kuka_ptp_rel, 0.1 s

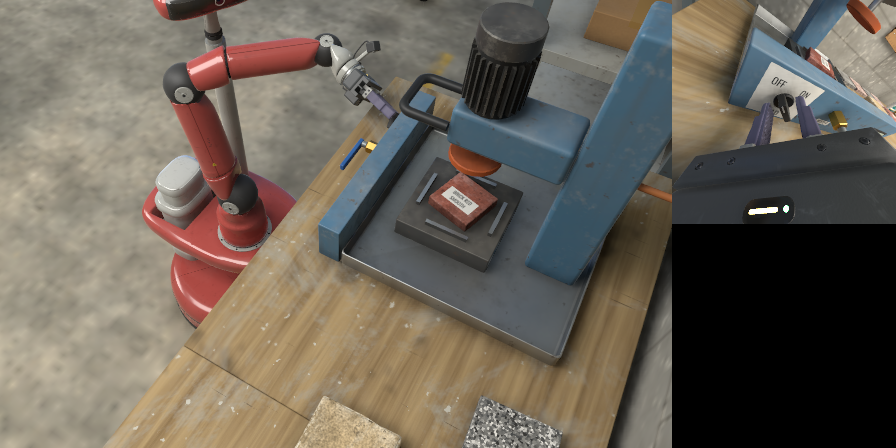R joints -15 -19 25 105 118 -57 29, 439 158 919, 93 -26 -26, 0 -70 71, 33. Torso joints 119. Camera 821 -764 1849, -29 51 -81, 87 50 1

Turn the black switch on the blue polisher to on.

PTP_REL {A1 0.04, A2 0.01, A3 -0.15, A4 0.08, A5 -0.05, A6 0.21, A7 0.01}
